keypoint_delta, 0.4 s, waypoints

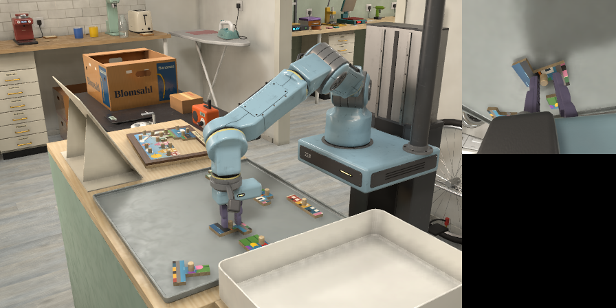R -22 526 950, -1 100 1, 92 0 39, 21. Base. Camera 1417, -1 36 93, 100 2 0

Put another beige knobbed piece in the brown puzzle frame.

R500502501 B500500500
